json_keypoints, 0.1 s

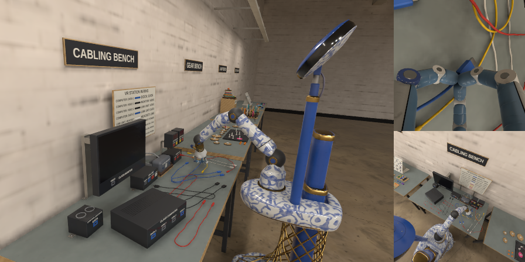R 568 -263 35, 2 -55 -84, -84 -46 28, 2, tips 0 -10 132, 5 3 130, -8 6 132. Base. Camera 106 1380 702, 29 -93 -24, -95 -31 6
{"arm": {"points": [564.7, -197.6, 135.9, 576.9, -258.0, 32.4, 558.5, -268.1, 38.4], "thumb": [0.0, -10.2, 132.0], "index": [5.5, 3.1, 130.5], "middle": [-8.4, 5.7, 132.2]}, "base": [0.0, 0.0, 0.000]}

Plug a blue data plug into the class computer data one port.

{"arm": {"points": [565.0, -197.5, 142.7, 576.3, -258.5, 39.5, 559.5, -267.7, 45.0], "thumb": [0.0, -8.2, 130.0], "index": [4.1, 2.3, 129.5], "middle": [-5.1, 3.1, 129.2]}, "base": [0.1, 0.0, 0.000]}
